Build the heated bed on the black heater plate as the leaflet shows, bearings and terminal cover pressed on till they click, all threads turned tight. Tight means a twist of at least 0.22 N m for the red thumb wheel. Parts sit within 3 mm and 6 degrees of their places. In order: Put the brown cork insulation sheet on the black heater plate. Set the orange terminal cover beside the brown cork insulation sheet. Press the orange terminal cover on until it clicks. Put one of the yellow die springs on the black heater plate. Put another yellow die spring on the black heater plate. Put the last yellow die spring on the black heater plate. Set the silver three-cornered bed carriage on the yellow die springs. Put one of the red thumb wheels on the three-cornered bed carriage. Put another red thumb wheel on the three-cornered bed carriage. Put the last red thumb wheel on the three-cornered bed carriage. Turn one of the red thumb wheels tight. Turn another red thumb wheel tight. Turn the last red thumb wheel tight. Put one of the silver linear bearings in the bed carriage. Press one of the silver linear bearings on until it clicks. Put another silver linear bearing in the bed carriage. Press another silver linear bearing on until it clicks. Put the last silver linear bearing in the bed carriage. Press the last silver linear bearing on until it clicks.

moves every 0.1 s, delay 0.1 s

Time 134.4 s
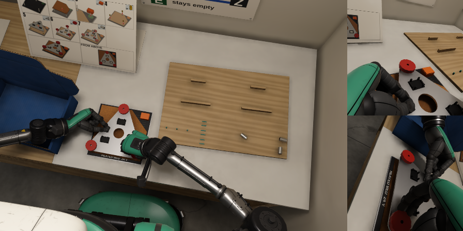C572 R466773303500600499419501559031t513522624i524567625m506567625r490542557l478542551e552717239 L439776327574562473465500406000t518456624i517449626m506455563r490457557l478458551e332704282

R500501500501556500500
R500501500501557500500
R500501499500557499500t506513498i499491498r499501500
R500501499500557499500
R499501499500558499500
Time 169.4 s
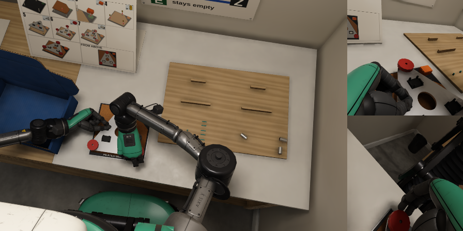C572 R469773305501600500512500401034t515520624i523569625m507568626r490540566l478539559e526707283 L440776327574562473465501406000t516451622i517445627m506455563r490457556l478458551e332705282

R501501503500522500500i499495499r500500497
R502500505501545500500r500500497l501501497
R502500505501556500500t501511498i499494499m500492498
R502501505500558500500t501512498i499493498m500491497r500500497e535502469
R503501505500558501500t501512498i499491498m500489496r500501497l500500498e536499466
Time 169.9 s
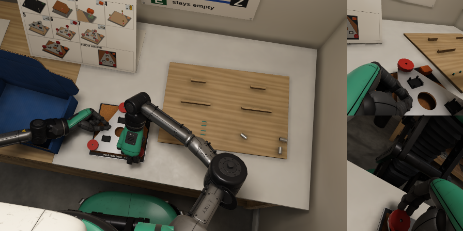C572 R469773305502600500461501408031t515523624i524569625m506568626r490540561l479540555e534709276 L440776327574562473465501406000t516451622i517445627m506455563r490457556l478458551e332705282

R503501506501557501500l500500498e536497462
R503501506501557500500r500501497l500500498e533495461
R504501506501558500500l500501498e529492462
R504502505501555500500e525490465
R503502504501552500500m500490497r499501499e517496468
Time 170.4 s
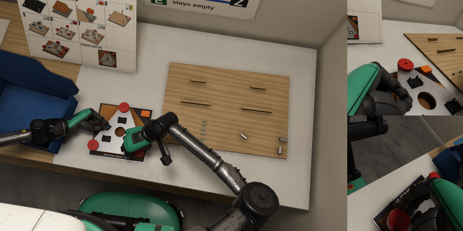C572 R469773306502600499401501488030t516524624i524570626m506568626r490541557l479540552e551707257 L440776327574562473465501406000t516451622i517444627m506455563r490457556l478458551e332705282

R502502503501550500500e508511466
R502502503501549500500e499526463 L498512499
R502503502501550500500t498513497m500492497r500501499l500501500e490536464
R501503502501554499500
R500504500500556499500
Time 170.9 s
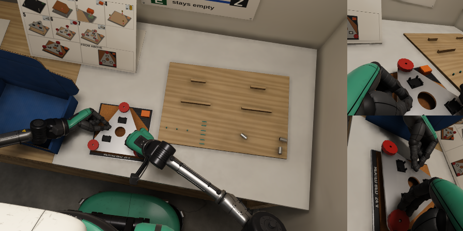C572 R469773306500600499430501572030t516522624i524568625m506566625r490542556l478541551e553715240 L440776327574562473465501406000t516451622i517444627m506455563r490457556l478458551e333705282

R498505497500556499500
R498505495500556499500t502515497i499494499m500493498
R498506495499556499500
R499506496499548499500t505513497i498493498m500490497 L498511499
R498505496498527499500
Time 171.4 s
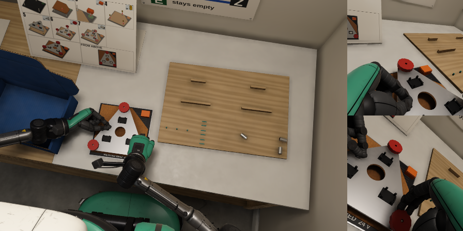C572 R469773306499600500525500597030t512523624i524568625m507569626r490543556l478542551e533737234 L440776328574562473465501406000t516451622i517445627m506455563r490457556l478458551e332705282

R498506497498509499500t505511498i498491498 L498511499
hold
R498505497
R500500501500500500500
hold
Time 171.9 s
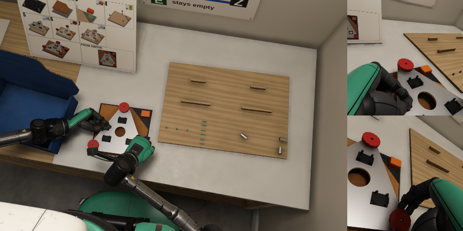C572 R469773306499600501548500588030t515524624i524570626m507569626r490543556l478542551e525742234 L440776328574562473465501406000t516451622i517445627m506455563r490457556l478458551e332705282

hold
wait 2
R500500501500500500500
hold
Lt505467477i509545470
hold
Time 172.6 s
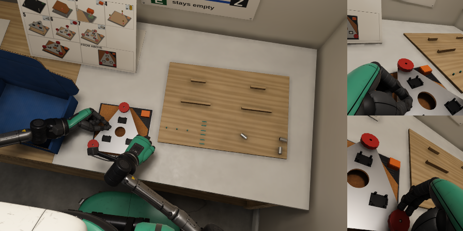C572 R470773306499600501548499588032t515521624i524569626m507568626r490543556l478542551e525741234 L440776328574562473465501406000t516451621i517445627m506455563r490457556l478458551e332705282

Rt501508499i499495499m500495499
Rt500501500i500499500m500499500
Rt500499500i500501500m500501500
Rt500499500i500502500m500501500 Li509546470
Rt500498500i500502500m500502500 Lt505466478
Rt500497500i500502500m500502500
Rt500496500i499505500m500507499r500499502l500499502
Rt500498500r500499504l501498503
Rt500501500i500503500m500504499r500497505l501498505
Rt500501500r500499506l500499503
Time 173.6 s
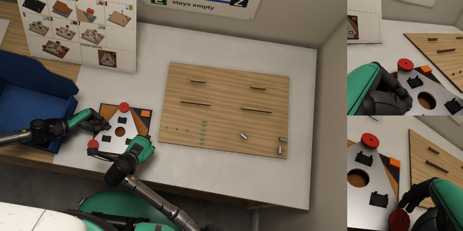C572 R469773306499600501548499588043t515517624i524575626m507575625r490542559l478540553e525741234 L440776327574562473465501406000t516451622i517444627m506455563r490457556l478458551e332705282

R500499502499491500500m500499500r500500504
R499496502499470500500r500500504l500500502
R499493501500452500500r500500502
R499494500500444500500r500500502
R500496500500443501500l501500502e549453507
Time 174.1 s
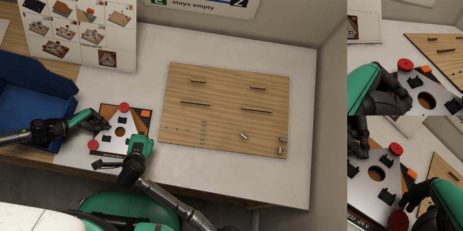C572 R469771306500600500501500600042t515518624i524575626m507575625r490540565l478539557e536735233 L440776327574562473465501406000t516451622i517444627m506455563r490457556l478458551e332705282

R500498501499443501500r500500501
R500499501499444501500 Li509547469
R500499502499447502500l500500501e517466523
R501500503500450502500e509471528
R501499503500450502500e501481530
